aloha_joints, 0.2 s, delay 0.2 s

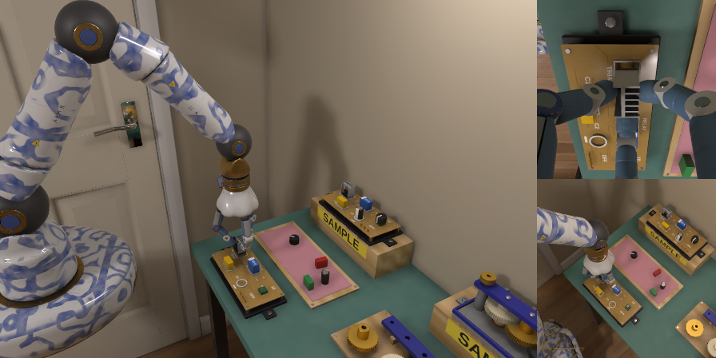R joints -13 27 -1 115 0 39 24, 465 83 62, 0 -1 -100, 98 -21 0, 18, tips 0 -18 146, 15 9 146, -15 8 145. Torso joints 521. Base. Camera 412 -693 658, 14 86 -49, 99 -17 -2
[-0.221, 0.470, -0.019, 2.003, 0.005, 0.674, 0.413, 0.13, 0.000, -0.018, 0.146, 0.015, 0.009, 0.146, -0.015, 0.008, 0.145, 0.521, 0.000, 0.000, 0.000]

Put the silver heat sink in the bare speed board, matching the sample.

[-0.199, 0.475, -0.005, 2.003, 0.024, 0.670, 0.386, 0.02, 0.000, -0.006, 0.140, -0.001, -0.002, 0.137, -0.001, 0.000, 0.137, 0.521, 0.000, 0.000, 0.000]
